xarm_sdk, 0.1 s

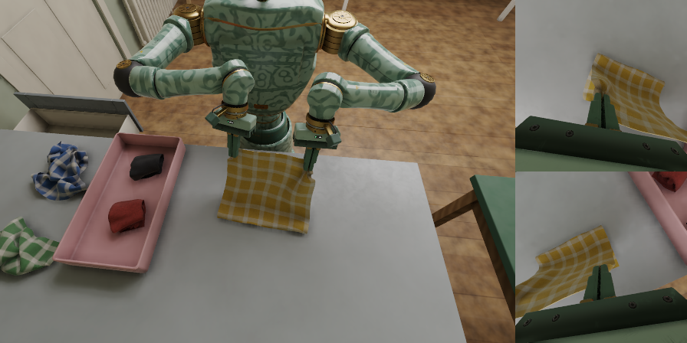R 506 -46 180, 39 -5 -92, -27 -96 -6, 2. L 530 173 179, 38 -4 -92, 6 -100 7, 3. Base. Camera 910 76 764, -51 -6 -86, -11 99 -1
right.set_servo_cartesian([506.1, -46.2, 179.8, -176.1, -23.0, -17.3])
right.set_gripper_position(15)
left.set_servo_cartesian([530.1, 173.2, 179.2, 175.7, -22.0, 4.8])
left.set_gripper_position(22)
base.move(0.0, 0.0, 0.0)

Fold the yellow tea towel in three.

right.set_servo_cartesian([472.8, -44.0, 149.5, -176.7, -20.8, -17.5])
right.set_gripper_position(27)
left.set_servo_cartesian([497.7, 179.2, 147.8, 176.4, -20.0, 4.5])
left.set_gripper_position(0)
